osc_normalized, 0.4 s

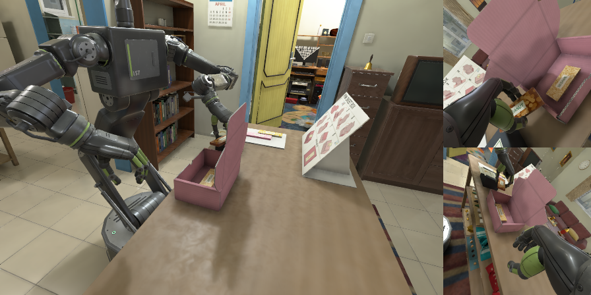R 411 -395 926, 5 7 -100, 57 82 9, 31, tips 15 23 124, 21 70 125, 4 70 125, -13 70 121, -27 72 109. L 459 16 888, 11 2 -99, -97 20 -10, 40, tips 14 -18 125, 24 -73 126, 6 -73 125, -10 -42 56, -22 -41 51. Base. Camera 806 -679 1240, -40 80 -45, 88 47 5

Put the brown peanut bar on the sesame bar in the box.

[0.002, -0.003, -0.002, 0.000, 0.000, 0.000, 0.35, 0.000, 0.000, 0.000, 0.000, 0.000, 0.000, 0.000, 0.000, 0.000, 0.000, 0.000, 0.000, 0.000, 0.000, 0.000, 0.131, -0.671, -0.058, -0.002, 0.092, 0.495, 0.47, 0.000, 0.000, 0.000, 0.000, 0.000, 0.000, 0.000, 0.000, 0.000, 0.000, 0.000, 0.000, 0.000, 0.000, 0.000, 0.000, 0.000, 0.000]
